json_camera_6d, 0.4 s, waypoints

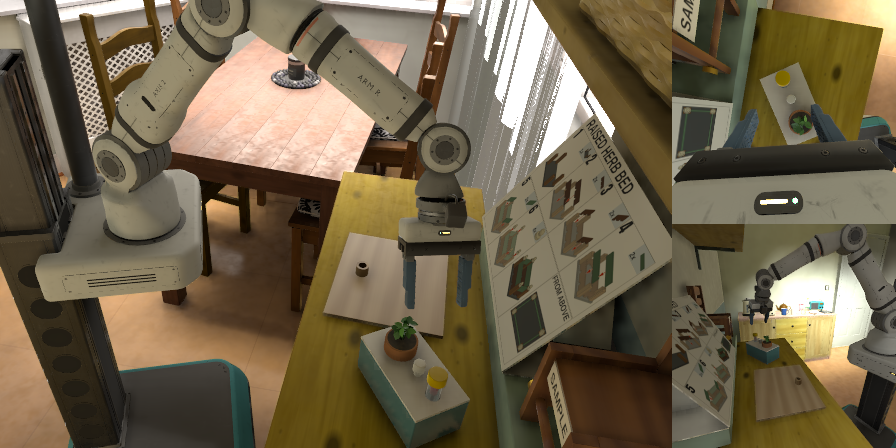R 150 112 789, -1 98 21, -99 2 -12, 70. Camera 761, 6 -81 -58
{"arm": {"position": [0.150, 0.112, 0.789], "rotation": [0.126, 0.207, -0.970, -0.992, 0.021, -0.124], "gripper": 0.070}}

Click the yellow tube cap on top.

{"done": true}
